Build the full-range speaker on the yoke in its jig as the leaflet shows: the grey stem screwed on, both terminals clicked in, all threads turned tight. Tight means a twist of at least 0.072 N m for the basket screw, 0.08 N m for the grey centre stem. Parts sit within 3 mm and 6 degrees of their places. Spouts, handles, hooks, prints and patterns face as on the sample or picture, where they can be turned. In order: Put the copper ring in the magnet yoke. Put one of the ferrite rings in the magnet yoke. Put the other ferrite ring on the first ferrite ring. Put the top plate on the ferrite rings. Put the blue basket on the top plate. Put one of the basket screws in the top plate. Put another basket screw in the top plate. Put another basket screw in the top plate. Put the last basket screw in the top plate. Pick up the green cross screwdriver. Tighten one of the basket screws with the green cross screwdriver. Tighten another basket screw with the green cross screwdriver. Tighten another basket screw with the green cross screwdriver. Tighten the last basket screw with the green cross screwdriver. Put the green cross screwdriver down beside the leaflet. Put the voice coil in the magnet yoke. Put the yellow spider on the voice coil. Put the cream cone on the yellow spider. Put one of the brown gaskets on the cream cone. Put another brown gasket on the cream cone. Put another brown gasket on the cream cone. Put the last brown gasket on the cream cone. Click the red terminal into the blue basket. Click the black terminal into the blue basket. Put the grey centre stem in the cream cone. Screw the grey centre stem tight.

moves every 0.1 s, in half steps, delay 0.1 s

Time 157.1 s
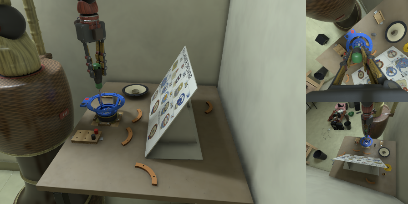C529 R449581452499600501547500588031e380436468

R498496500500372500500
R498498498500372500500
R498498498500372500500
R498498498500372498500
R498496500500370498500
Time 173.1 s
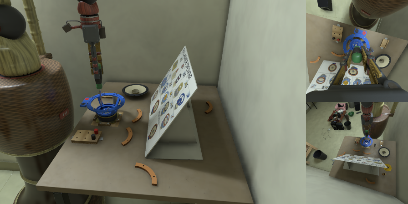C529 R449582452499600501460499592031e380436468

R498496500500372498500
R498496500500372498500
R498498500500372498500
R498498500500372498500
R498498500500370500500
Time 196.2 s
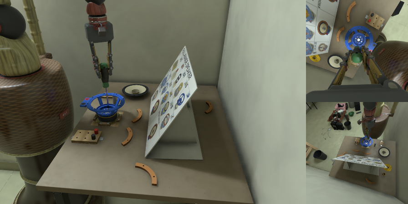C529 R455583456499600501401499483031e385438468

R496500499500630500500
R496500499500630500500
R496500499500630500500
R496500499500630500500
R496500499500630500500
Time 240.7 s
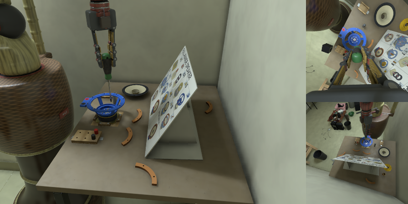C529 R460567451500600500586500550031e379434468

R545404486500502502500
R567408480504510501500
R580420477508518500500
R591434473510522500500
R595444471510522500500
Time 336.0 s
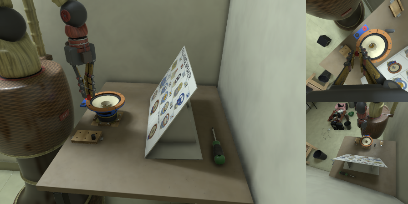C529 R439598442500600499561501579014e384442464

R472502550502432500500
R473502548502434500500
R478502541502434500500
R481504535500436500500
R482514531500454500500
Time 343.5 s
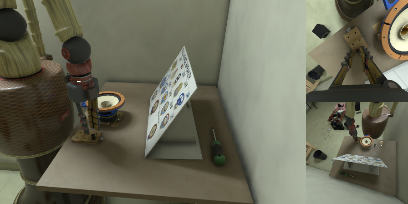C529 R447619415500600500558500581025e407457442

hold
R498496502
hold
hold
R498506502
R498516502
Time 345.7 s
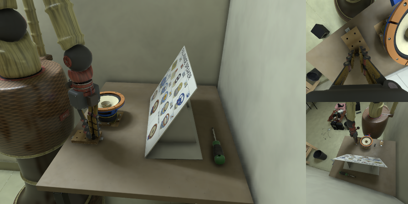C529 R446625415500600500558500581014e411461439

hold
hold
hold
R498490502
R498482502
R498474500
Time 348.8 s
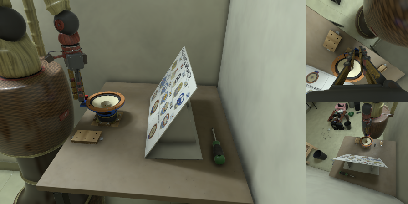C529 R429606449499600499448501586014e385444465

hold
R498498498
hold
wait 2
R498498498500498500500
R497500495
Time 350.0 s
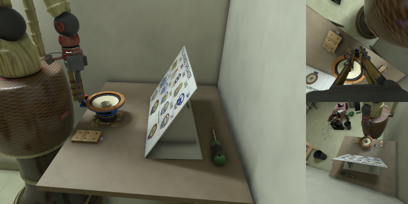C529 R429608449499600499448500585014e387445464

hold
hold
R496498499
hold
R498500500
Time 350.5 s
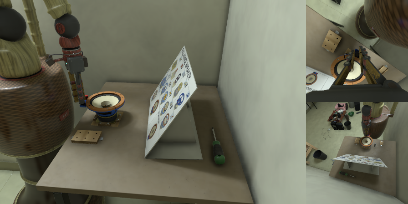C529 R429609449499600499448501585014e388445464

R500506498
R500512498
R502514498
R502514498
hold
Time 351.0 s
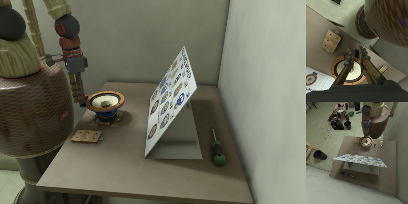C529 R430609449499600499447500585014e389445463

hold
R500506498
R498500498
R498496498
R498494498
hold
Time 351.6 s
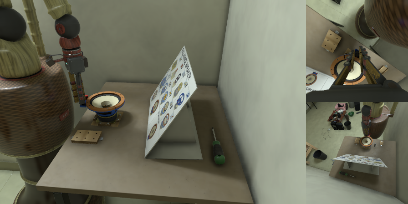C529 R430609448499600499447500585014e388445463

R498494500
hold
hold
R498494500500500498510
R498494500500500498508
hold
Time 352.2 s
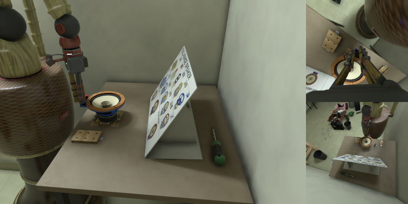C529 R430609448500600499448501585014e388445464

hold
hold
hold
R496498499
hold
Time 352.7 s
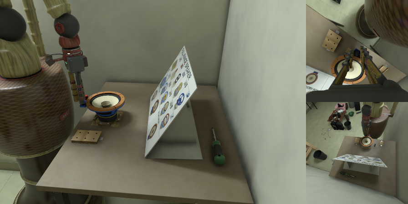C529 R430608449500600499448501585022e388445464

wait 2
R498484500
R500472502
R513462517
R526462534500494500506
R542472547500470502500
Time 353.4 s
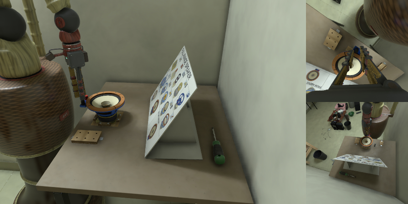C529 R432602452500600499447501585022e383442467

R550484556502444502500
R560496569502428500500
R567500576504422499500
R567504576504416499500
R562510571504418499500
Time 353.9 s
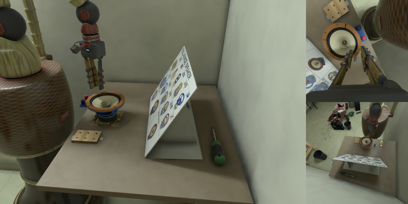C529 R448601469499600499409500540028e392444471

R553522561502440498500
R545534551502468498500
R529538532
R513532515
R502518502
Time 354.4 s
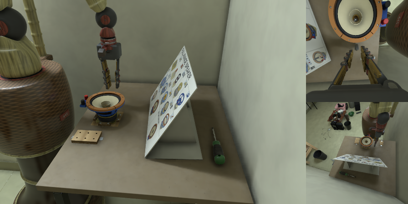C529 R458609480499600499401499513028e405449475

hold
hold
hold
hold
R498508498
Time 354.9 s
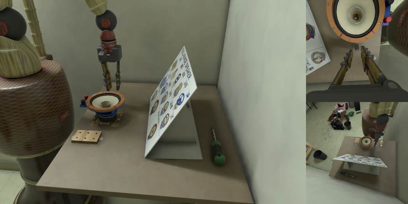C529 R458610480500600500401500513028e406450475

R497516495
R495522495
R496522497
R496522499
R498520500
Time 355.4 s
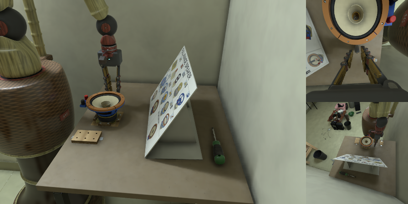C529 R458616479500600500401500513028e411453475

R498516498
R498512498
R496506499
hold
hold
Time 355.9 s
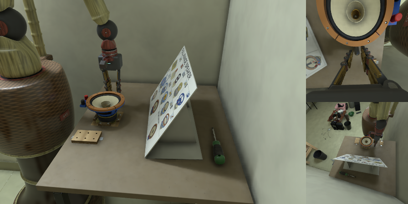C529 R458619480500600500401500513028e413455476

R498498498500500500481
hold
hold
hold
hold
hold
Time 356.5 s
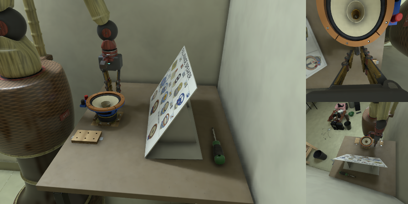C529 R458619479500600500401500513018e414455476

hold
hold
hold
hold
R498482500
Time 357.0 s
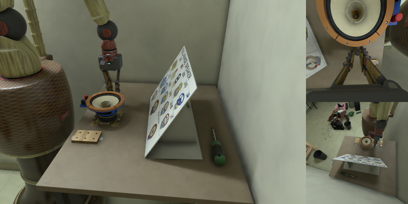C529 R458619479500600500401500513017e414455476

R496462499
R497432495
R498410491
R497402483
R496410477500496502500
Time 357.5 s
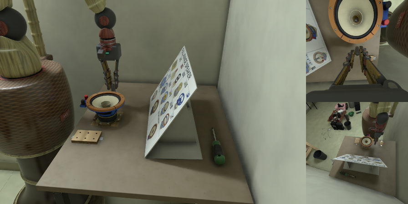C529 R458603478500600500401500513017e400446474

R497434473495478505500
R497458473490460508500
R497476471488444512500
R496482467489438514500
R495490460489436514500
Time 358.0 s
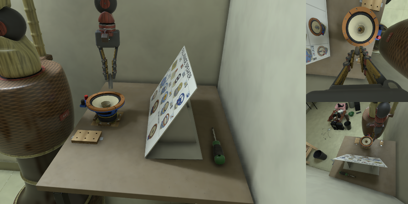C529 R457592471494600493403492478017e395443473

R494498456491438515500
R494504456491438517500
R494504458492438519500
R493504462492440521500
R495508464494444519500
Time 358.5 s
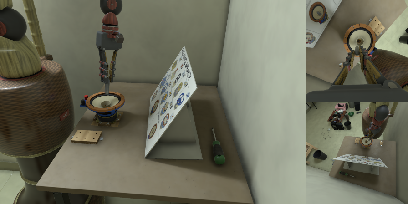C529 R456593460485597481430476432017e401444472

R496520469496464511500
R495534473
R495538483500498500500
R497534493500500500500
R498518500
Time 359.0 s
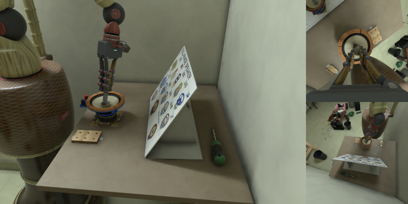C529 R456601455483596477444471422017e409448471

hold
hold
R496496499
hold
R498500498
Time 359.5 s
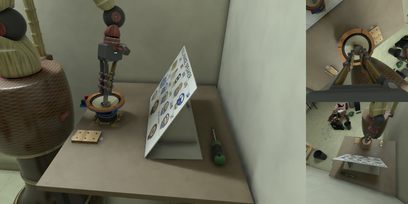C529 R456602455483596476444471423017e409449472

R499502496500498498500
R497506495503498496500
R496506497
R498504500
R502502502
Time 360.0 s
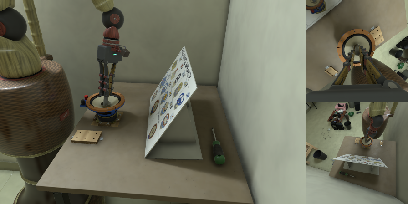C529 R456604455485596478444473422017e410449471

hold
R498498500503500496500
R494498497509500494500
R490498490517500487500
R490498488517500487500
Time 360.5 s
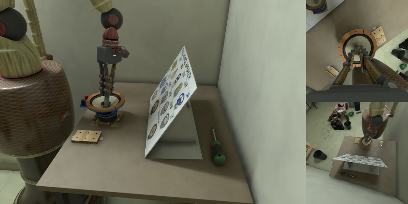C529 R456605455489598483443480420017e408448469

R494498491510500492500
hold
hold
hold
R493498495509500494500
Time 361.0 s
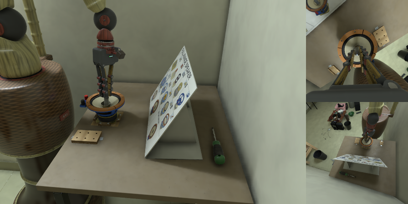C529 R455605454492599487442485420017e406447468

R488500488516500489500
R487506483519500487500
R490510486514500489500
R497514493
R498516500
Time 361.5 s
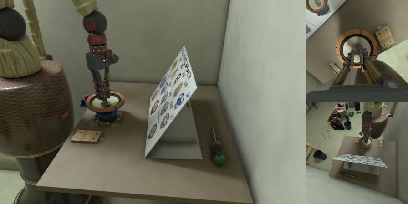C529 R454608451501600500442501419017e404447463

R498514502
R496512501
R496514499
hold
hold
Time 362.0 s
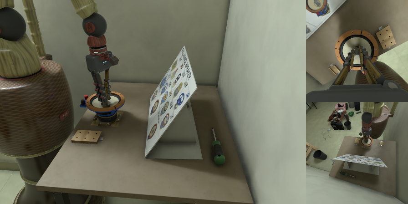C529 R454609451501600499442500419017e405448463

hold
hold
R493502503
R493494503
R493492503
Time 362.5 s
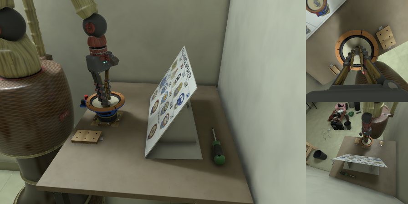C529 R454609452501600499442500419017e405447463

hold
hold
R496498499
R498502500
R498504500
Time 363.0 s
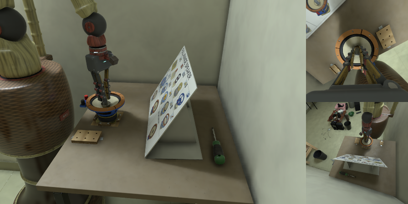C529 R454609452501600499442500419017e404447463

R498504500
R498504500
hold
hold
R496498497
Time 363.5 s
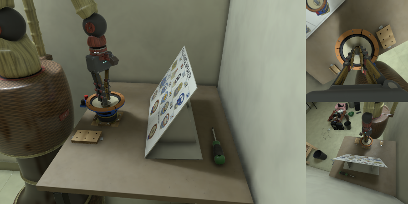C529 R454609452501600499442500419017e405448463

R496494497
R498492498
R500492500
R500496500
hold
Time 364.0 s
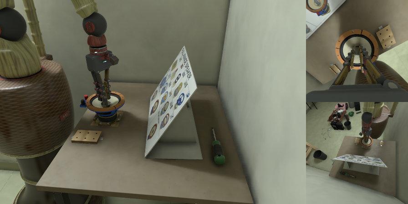C529 R454608452501600499442500419017e404447463

R498502498
R498504498
R498504500
R498502500
hold
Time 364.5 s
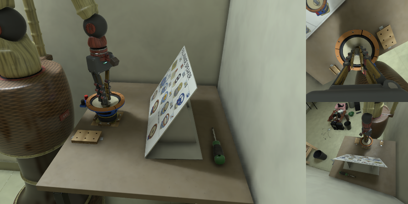C529 R454610452501600499442500419017e405448463

hold
R498498498
hold
hold
R498500500
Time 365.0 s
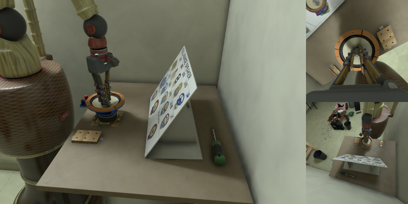C529 R454610452501600499442500419017e406448463

R498502500
hold
hold
hold
hold
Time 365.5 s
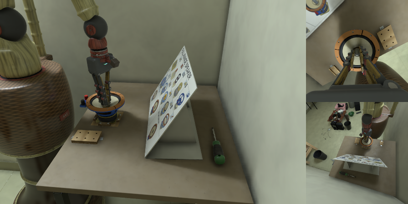C529 R454611452501600499442500419017e406448462

R496500499
hold
R498500500
R498498498
hold
hold
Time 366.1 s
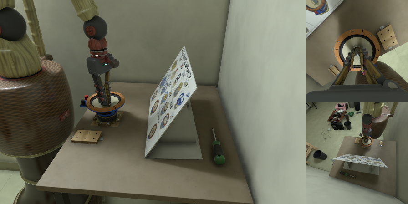C529 R454611452501600500442500419017e407449462

R498498498502548500500
R498498498504596501500
R498498498504622501500
R498498498502624500500
R498498498500624500500
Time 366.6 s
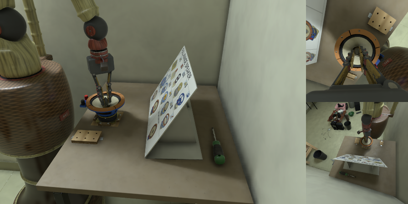C529 R454611452500600501402500480017e407449462

R498498498502624500500
R498498498502624498500
R498498498502624498500
R498498498502624500500
R498498498502626500500
